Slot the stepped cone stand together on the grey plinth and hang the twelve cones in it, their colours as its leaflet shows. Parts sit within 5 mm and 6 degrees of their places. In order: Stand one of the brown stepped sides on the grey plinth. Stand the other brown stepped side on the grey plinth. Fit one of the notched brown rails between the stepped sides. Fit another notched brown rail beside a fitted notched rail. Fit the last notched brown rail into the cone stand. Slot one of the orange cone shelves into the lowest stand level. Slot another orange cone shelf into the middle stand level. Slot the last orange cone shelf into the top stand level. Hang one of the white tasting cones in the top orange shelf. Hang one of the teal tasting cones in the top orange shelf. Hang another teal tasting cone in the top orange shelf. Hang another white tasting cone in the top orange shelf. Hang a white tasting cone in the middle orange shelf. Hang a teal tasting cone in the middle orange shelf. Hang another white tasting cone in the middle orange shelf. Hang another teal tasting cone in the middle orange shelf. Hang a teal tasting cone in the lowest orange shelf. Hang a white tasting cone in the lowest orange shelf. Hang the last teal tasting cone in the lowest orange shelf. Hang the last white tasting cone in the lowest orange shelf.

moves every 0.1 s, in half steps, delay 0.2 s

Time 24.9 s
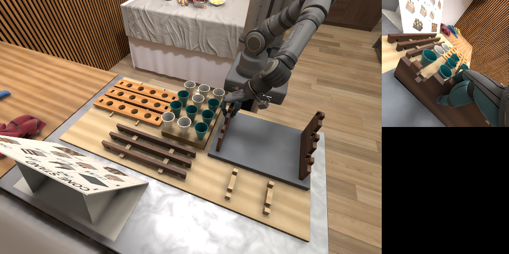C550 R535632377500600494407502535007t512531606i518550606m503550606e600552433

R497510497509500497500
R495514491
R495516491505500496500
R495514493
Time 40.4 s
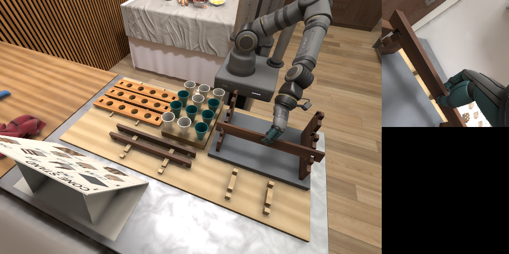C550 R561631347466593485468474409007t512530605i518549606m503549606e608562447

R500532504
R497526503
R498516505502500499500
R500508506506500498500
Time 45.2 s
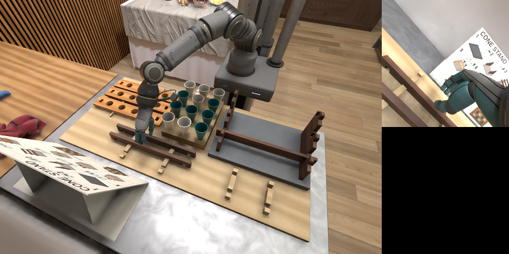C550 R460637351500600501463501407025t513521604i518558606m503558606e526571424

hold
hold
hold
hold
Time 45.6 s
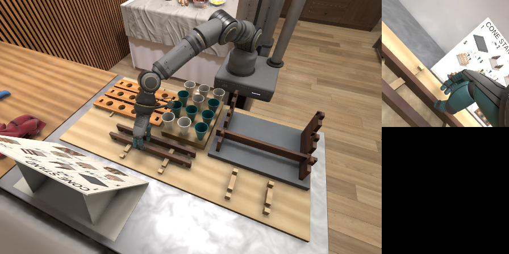C550 R459642351500600500463500407025t513521604i518558606m503558606e524574424

hold
hold
R503500501
hold
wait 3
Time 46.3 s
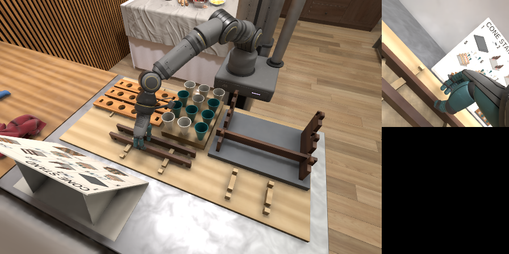C550 R459643351500600500463500407025t513521604i518558606m503558606e525573424

R500520500
R500540500
R503552501499502498500
R503548501
R501530502
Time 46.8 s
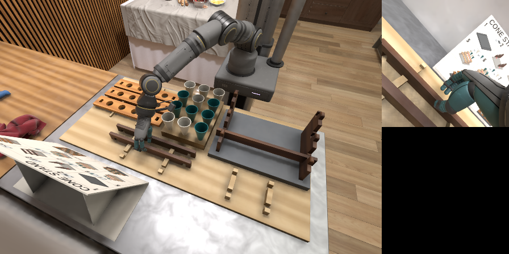C550 R459647351500600500463500407025t513521604i518558606m503558606e524574424

hold
hold
R500500500
hold
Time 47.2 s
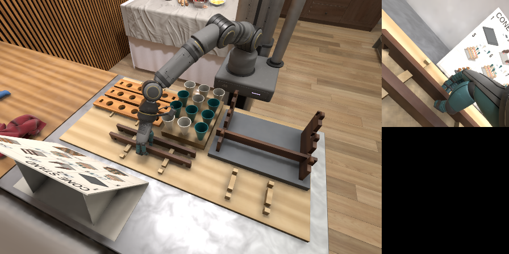C550 R459652351500600500462500408025t513521604i518558606m503558606e523577423

Rt500506500i500494500m500494500
Rt500510500i501495500m500493499
Rt500510500i500494500m500492499
Rt501511499i500493499m500492498
Rt500513497i499493499m500492498
Rt501516495i499493498m500492497
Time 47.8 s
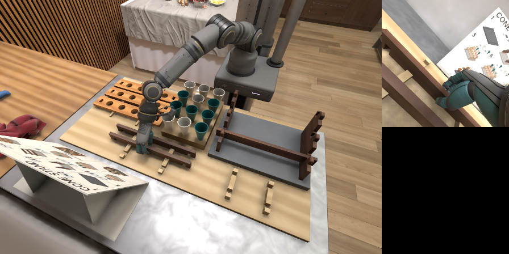C550 R460652351500600500462500408009t513529605i518551605m503550605e523577423

Rt500517495i499492498m500492497
Ri500492498
Rt500518494m501492497
hold
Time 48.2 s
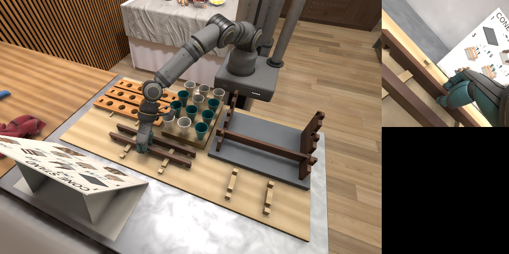C550 R460652351500600500462500408007t512530605i518549606m503549605e523577423

Rt500519493
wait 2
R500474500
R502444499
R511410500
R525394504e540444509
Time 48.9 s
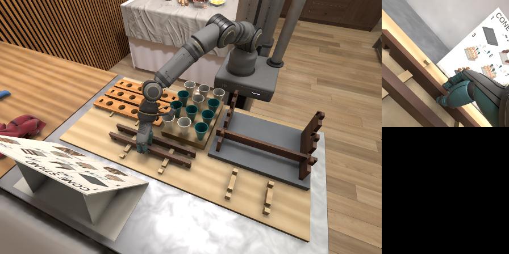C550 R459650351501600500462500408007t512530605i519549606m504550606e524575424

R550398507499500503500
R572410509494500502500
R596434511494500502500
R609452513493500503500
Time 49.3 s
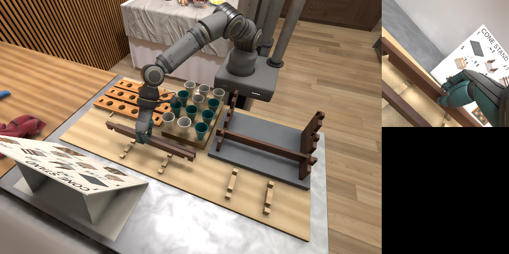C550 R463635352500600499462499408007t510530605i519550606m504550606e529567425

R618468514494500502500
R621476515493500503500
R621480515493498503500
R621480515493498503500
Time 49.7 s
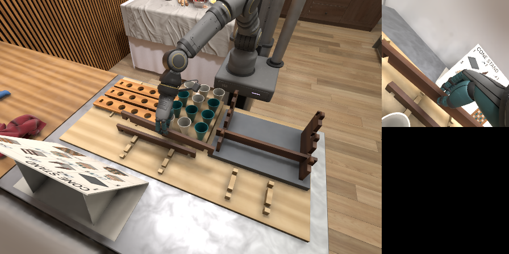C550 R484625354498600494462494408007t510530605i519550606m504550606e545550435

R621480515494500502500
R621478515494500500500
R621478515493500503500
R616480514493500503500
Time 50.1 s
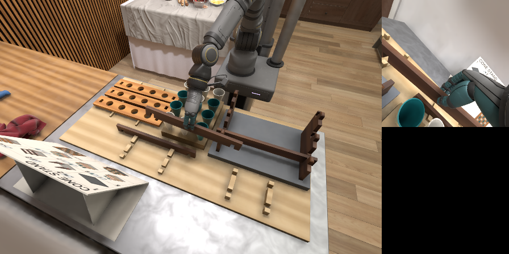C550 R505621356495599490462489408007t510530605i519550606m504550606e555542445

R602482511494500502500
R588484508494500500500
R579486507
R578486509496498501500e494492541
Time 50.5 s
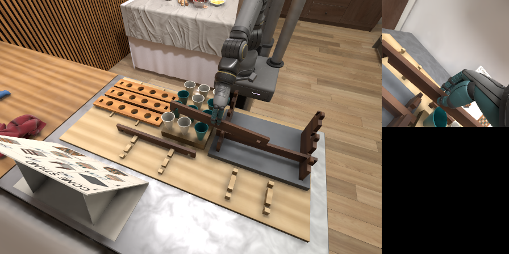C550 R525618358494599485462484409007t510530605i519550606m504550606e562539455

R579488511496500501500
R580486509494500502500
R588484508493500503500
R602480509493500503500
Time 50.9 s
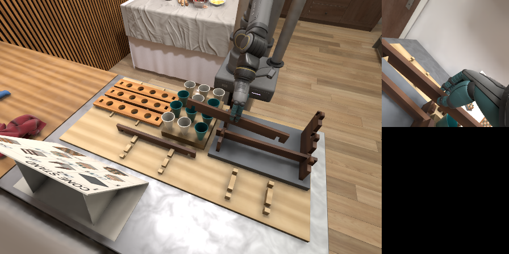C550 R539616360493598483463482409007t510530605i519550606m504550606e559538462

R613478511493500503500
R618478514493500503500
R594496512494500502500
R560520507496500501500
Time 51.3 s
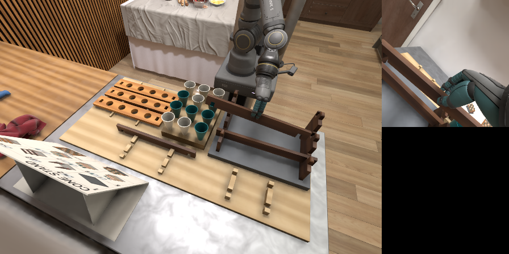C550 R557612361491597479463477410007t510530605i519550606m504550606e556538465

R525530504
R509522501
hold
hold
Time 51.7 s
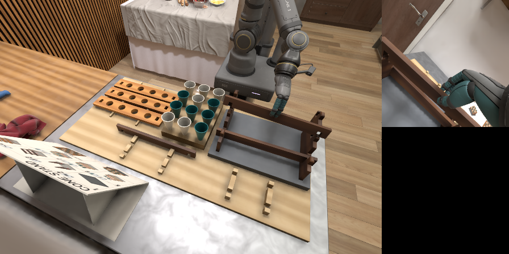C550 R567615362490597476463474411007t510530605i519550606m504550606e560538463

hold
hold
hold
hold
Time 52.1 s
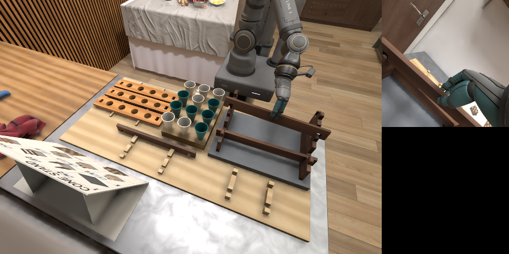C550 R568616362490597476463474411007t510530605i519550606m504550606e560538463

hold
R496498500
R495498498
hold
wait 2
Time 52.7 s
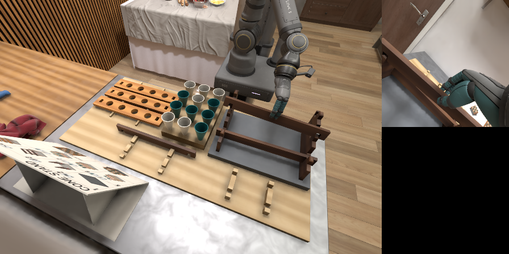C550 R567615362490597476463474410007t510530605i519550606m504550606e560538463

R499496503494500496500
R500494506490500491500
R499492509489500489500
R501492508491500488500
R500498504
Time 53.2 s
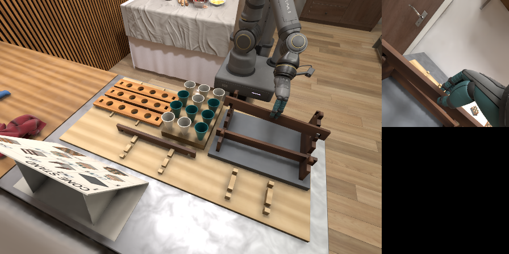C550 R567615362493596473463472411007t510530605i519550606m504550606e558537465

R501508502
R498514501
R497514499
R498516501
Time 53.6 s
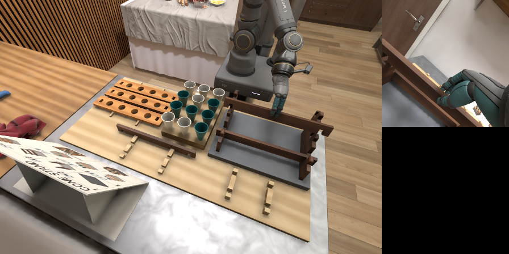C550 R568615363497595470461471412007t510530605i519550606m504550606e557537465

R498516501
R500514500
hold
hold
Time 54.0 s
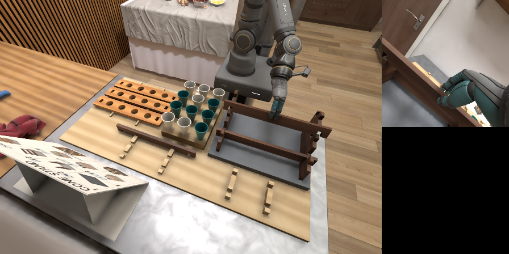C550 R568618363497595470461471412007t510530605i519550606m504550606e559537464

R498498501
hold
hold
R500508506499498498500
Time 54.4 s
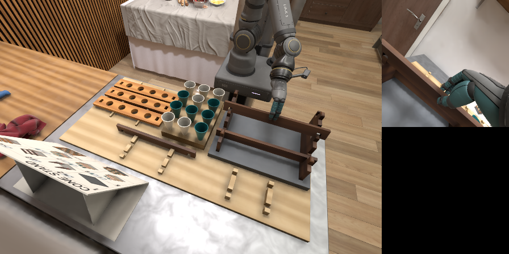C550 R568619363497595470461471412007t510530605i519550606m504550606e559537464

R502518512
R503528514
R501534508
R501532504
